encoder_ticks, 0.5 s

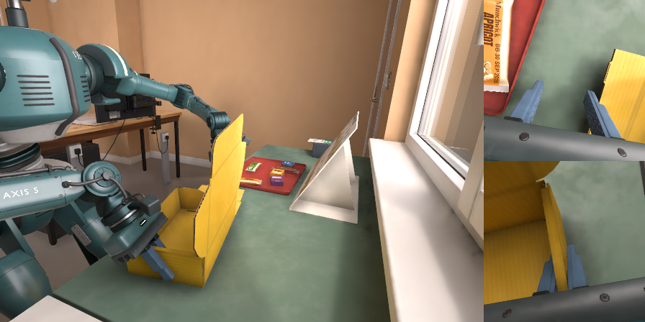R joints 54 46 -81 114 29 -67 74, 482 -143 26, 56 12 -82, 6 -99 -10, 9. L joints 55 67 -72 109 71 -64 48, 447 285 35, 23 -18 -96, 6 -98 19, 56. Torso joints 352. Base. Camera 722 -514 380, -26 92 -30, 96 28 3
2662,2567,1128,3347,2383,1286,2890,9,2670,2805,1224,3293,2850,1324,2590,56,352,0,0,2048

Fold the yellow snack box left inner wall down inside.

2657,2567,1125,3345,2371,1290,2893,0,2669,2806,1258,3284,2942,1360,2551,56,352,0,0,2048
